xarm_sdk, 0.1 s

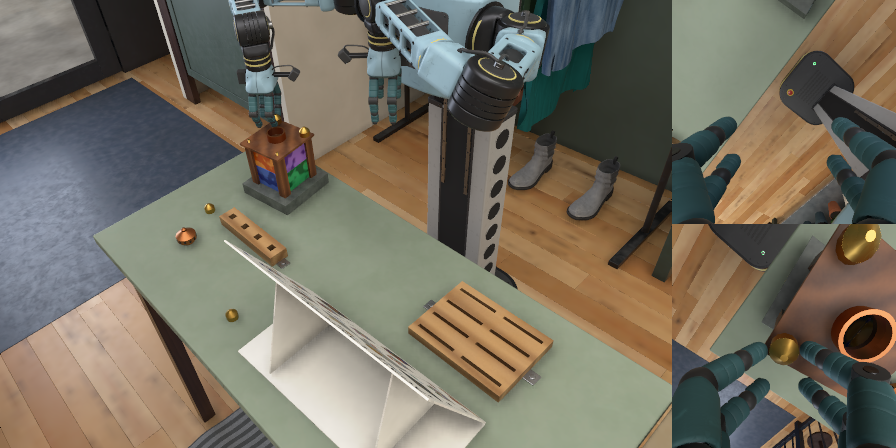R 375 -227 166, 1 -1 -100, 76 65 0, 26, tips 18 -21 131, 19 21 131, -19 21 131, -19 -21 131. L 252 52 251, 0 0 -100, -78 -63 0, 79, tips 19 48 131, 19 -48 131, -19 -48 131, -19 48 131. Base. Camera 988 817 895, -44 -59 -67, -75 66 -10
right.set_servo_cartesian([374.7, -227.2, 166.3, 180.0, 0.8, 130.9])
right.set_gripper_position(201)
right.move_thumb(18.2, -21.3, 131.0)
right.move_index(18.6, 21.3, 131.1)
right.move_middle(-18.6, 20.9, 131.1)
right.move_ring(-18.6, -21.0, 130.7)
left.set_servo_cartesian([252.1, 51.9, 251.1, 179.9, 0.3, -51.3])
left.set_gripper_position(604)
left.move_thumb(19.0, 47.7, 130.8)
left.move_index(18.6, -47.9, 131.3)
left.move_middle(-18.6, -48.0, 131.1)
left.move_ring(-18.6, 48.0, 130.9)
base.move(0.0, 0.0, 0.0)

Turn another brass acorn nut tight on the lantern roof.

right.set_servo_cartesian([376.3, -226.3, 166.7, 179.9, 0.8, 136.5])
right.set_gripper_position(199)
right.move_thumb(18.1, -21.3, 131.0)
right.move_index(18.6, 21.2, 131.2)
right.move_middle(-18.6, 21.3, 131.2)
right.move_ring(-18.6, -21.5, 130.5)
left.set_servo_cartesian([251.9, 51.8, 251.2, 179.9, 0.3, -51.3])
left.set_gripper_position(606)
left.move_thumb(18.9, 48.0, 130.8)
left.move_index(18.6, -47.6, 131.0)
left.move_middle(-18.6, -48.6, 130.9)
left.move_ring(-18.6, 48.6, 130.6)
base.move(-0.1, 0.0, 0.0)
